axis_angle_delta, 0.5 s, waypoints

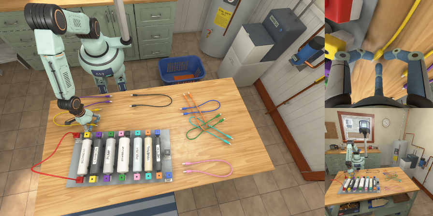R 487 -66 19, 7 7 -99, -98 18 -6, 26, tips 0 -21 132, 18 10 133, -18 10 133. Base. Camera 884 261 937, -42 12 -90, 18 98 4

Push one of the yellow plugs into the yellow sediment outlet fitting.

position: 0.0 0.0 -0.2; rotation: -0.21 -0.96 0.17 0.1; thumb: 0.0 0.0 0.0; index: 0.0 0.0 0.0; middle: 0.0 0.0 -0.1
base: 0.0 0.0 0.0
